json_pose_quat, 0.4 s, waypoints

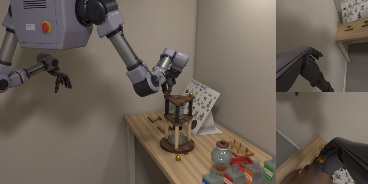R 492 -321 304, -1 -1 -100, 62 79 -1, 18, tips 14 31 124, 22 63 125, 5 64 125, -12 42 56, -28 40 51. L 333 306 291, 0 -1 -100, -100 0 0, 96, tips 15 12 123, 26 -105 124, 5 -106 125, -16 -106 122, -40 -102 103. Base. Camera -827 -835 706, 85 45 -27, 47 -88 -1
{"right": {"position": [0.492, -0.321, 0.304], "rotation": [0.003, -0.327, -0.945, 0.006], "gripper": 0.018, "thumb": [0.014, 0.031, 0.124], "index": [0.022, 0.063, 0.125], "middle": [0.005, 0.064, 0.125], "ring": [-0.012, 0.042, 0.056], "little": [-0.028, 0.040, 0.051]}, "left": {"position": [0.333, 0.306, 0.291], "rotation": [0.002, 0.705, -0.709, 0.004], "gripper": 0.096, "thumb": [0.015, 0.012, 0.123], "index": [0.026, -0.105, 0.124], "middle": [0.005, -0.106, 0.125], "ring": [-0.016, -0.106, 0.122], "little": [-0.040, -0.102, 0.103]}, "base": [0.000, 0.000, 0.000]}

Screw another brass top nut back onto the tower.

{"right": {"position": [0.495, -0.319, 0.303], "rotation": [-0.002, -0.702, -0.712, 0.002], "gripper": 0.003, "thumb": [0.017, 0.045, 0.119], "index": [0.021, 0.055, 0.122], "middle": [0.005, 0.056, 0.122]}}
